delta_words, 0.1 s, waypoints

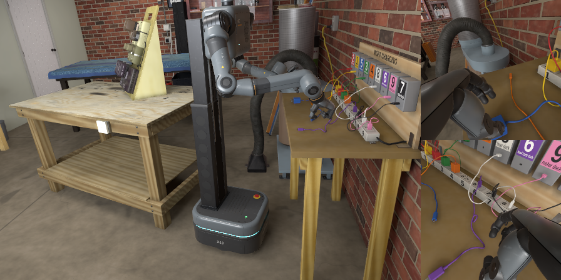R 474 495 1333, -10 94 32, 99 5 16, 20, tips 17 21 108, 26 71 109, 6 44 74, -13 40 66. L 506 489 1870, 50 87 -2, -19 8 -98, 45, tips 17 -16 124, 26 -77 125, 6 -77 125, -13 -40 67. Base. Camera 1438, -3 39 92, 100 8 0

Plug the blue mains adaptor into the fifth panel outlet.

R left 5 up 9 near 5 tipaway 0 open 1t500500500i500500500m500500500r500500500 L right 2 up 5 away 1 tipaway 1 cw 2 tipleft 4 open 1t500500500i500500500m500500500r500500500 B500500500
